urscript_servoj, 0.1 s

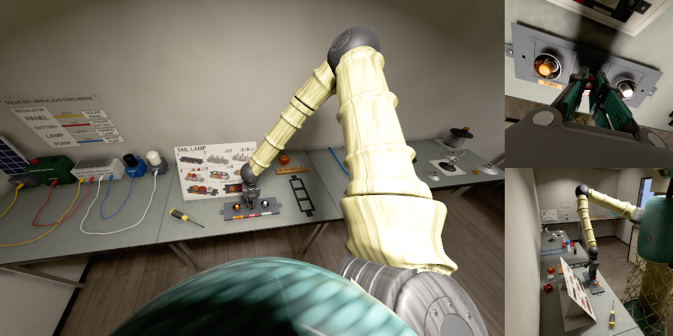R joints 119 28 23 124 -96 -33 -82, 562 -200 64, 1 -1 -100, -24 -97 0, 13. Torso joints 808. Base. Head -22 46. Camera 125 -31 807, 64 -26 -72, -37 -93 0
servoj([2.0710, 0.4851, 0.3942, 2.1661, -1.6821, -0.5833, -1.4344])
rq_move(225)
set_torso([0.808])
set_base([0.000, 0.000, 0.0000])
set_head([-0.3834, 0.8040])

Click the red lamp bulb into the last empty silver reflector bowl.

servoj([2.0684, 0.4847, 0.3935, 2.1645, -1.6868, -0.5817, -1.4317])
rq_move(255)
set_base([0.000, 0.000, 0.0005])
set_head([-0.3824, 0.8040])
